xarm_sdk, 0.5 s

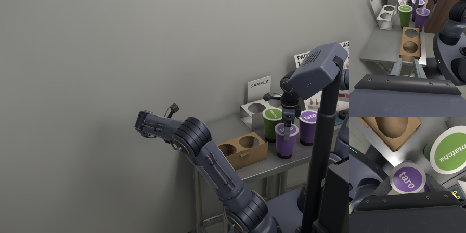R 323 -194 130, 0 0 -100, 74 -68 0, 92. L 439 173 177, -8 -78 -62, -100 10 0, 32. Base. Camera -767 860 1283, 72 -37 -58, -50 -87 -6
right.set_servo_cartesian([323.2, -193.9, 129.7, -179.8, 0.1, 47.4])
right.set_gripper_position(714)
left.set_servo_cartesian([438.9, 173.3, 177.3, 180.0, -51.9, -95.6])
left.set_gripper_position(244)
base.move(0.0, 0.0, 0.0)

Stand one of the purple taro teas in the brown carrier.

right.set_servo_cartesian([323.0, -193.2, 170.2, -179.9, 0.0, 47.4])
right.set_gripper_position(683)
left.set_servo_cartesian([438.8, 173.3, 177.4, 180.1, -51.9, -95.8])
